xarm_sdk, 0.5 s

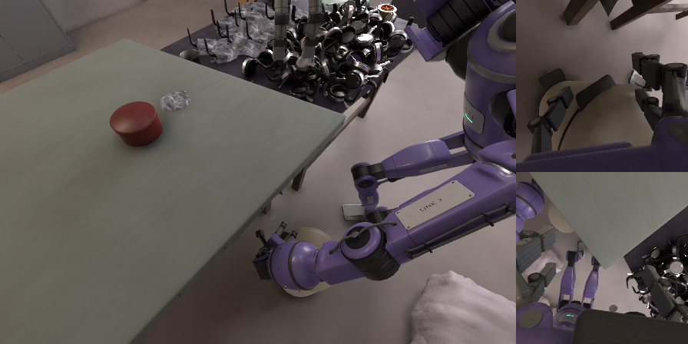R 559 -67 1083, 0 0 -100, 0 -100 0, 128. L 539 129 374, -32 -56 -76, -60 -50 62, 94. Camera 644 404 1331, -2 -53 -85, -100 6 -1
right.set_servo_cartesian([559.3, -67.2, 1083.5, 180.0, -0.1, 0.0])
right.set_gripper_position(850)
left.set_servo_cartesian([538.6, 129.4, 374.4, 140.9, -10.1, -42.0])
left.set_gripper_position(624)

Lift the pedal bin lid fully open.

right.set_servo_cartesian([559.3, -67.3, 1083.4, 180.0, -0.1, 0.0])
left.set_servo_cartesian([530.3, 119.8, 378.1, 140.9, -11.2, -42.4])
